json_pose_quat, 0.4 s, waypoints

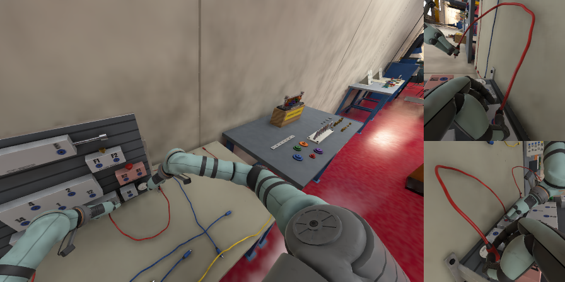R 549 -128 131, 57 -15 -80, 1 98 -18, 3, tips 13 28 91, 15 48 92, 6 38 53. L 589 60 68, 58 -3 -82, 1 100 -4, 12, tips 14 -22 90, 15 -57 91, 5 -37 62. Base. Head -38 31. Camera 106 -56 639, 64 -52 -57, -61 -79 5
{"right": {"position": [0.549, -0.128, 0.131], "rotation": [0.301, -0.023, 0.950, -0.085], "gripper": 0.003, "thumb": [0.013, 0.028, 0.091], "index": [0.015, 0.048, 0.092], "middle": [0.006, 0.038, 0.053]}, "left": {"position": [0.589, 0.060, 0.068], "rotation": [0.302, 0.000, 0.953, -0.018], "gripper": 0.012, "thumb": [0.014, -0.022, 0.090], "index": [0.015, -0.057, 0.091], "middle": [0.005, -0.037, 0.062]}, "base": [0.000, 0.000, 0.000], "head": [-0.656, 0.541]}

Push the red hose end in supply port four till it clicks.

{"right": {"rotation": [0.299, -0.018, 0.950, -0.084], "gripper": 0.000, "thumb": [0.015, 0.040, 0.085], "index": [0.018, 0.035, 0.084]}, "left": {"position": [0.579, 0.061, 0.088], "rotation": [0.298, -0.005, 0.955, -0.015], "gripper": 0.011, "thumb": [0.014, -0.023, 0.090], "index": [0.014, -0.057, 0.091]}, "base": [0.000, 0.001, -0.001]}
